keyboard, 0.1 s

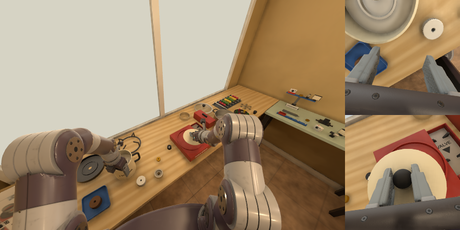R 146 598 531, -25 64 72, 94 0 33, 31. L -286 641 294, -2 100 -1, 97 1 -24, 74. Base. Camera 812, 0 63 77, 100 0 0

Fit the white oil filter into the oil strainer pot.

R> x31 L> d22 f10 e5
